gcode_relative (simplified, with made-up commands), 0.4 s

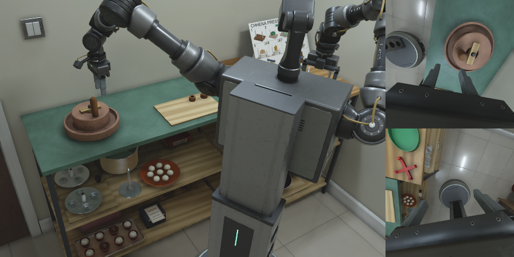R 457 -17 275, 0 0 -100, 0 -100 0, 110. L -16 712 229, 0 0 -100, 41 91 0, 46. Camera -939 -255 961, 71 41 -58, 52 -85 3

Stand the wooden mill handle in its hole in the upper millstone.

T2 G91 G1 X3.4 Y-14.0 Z1.6
